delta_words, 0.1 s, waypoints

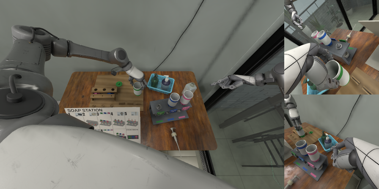R 453 547 355, -48 82 -32, -43 10 90, 0, tips 27 85 103, 30 114 134, 5 43 70, -11 40 63. L -32 617 447, 0 100 1, -94 0 33, 50, tips 13 -18 134, 27 -84 136, 6 -84 135, -11 -47 60. Base. Head 22 58. Camera 847, 0 85 53, 100 0 0

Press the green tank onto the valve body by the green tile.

R right 0 tipaway 0t500500499i500504498m500500500r500500501 L right 60 up 18 near 43 tipnear 1 cw 7 close 14t501472494i497516497m500514496r500501501 B500500500 E498500
